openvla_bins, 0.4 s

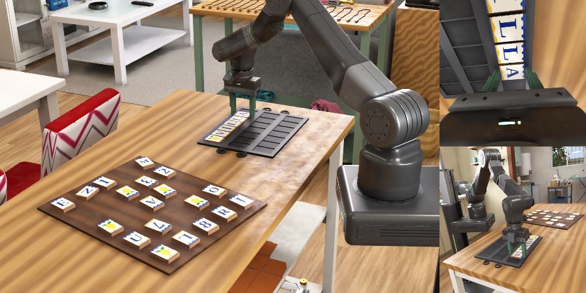R 75 -110 2110, 3 90 44, -89 -17 41, 55. Camera 834, -2 -90 -43

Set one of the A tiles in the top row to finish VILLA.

128 127 127 127 128 128 161
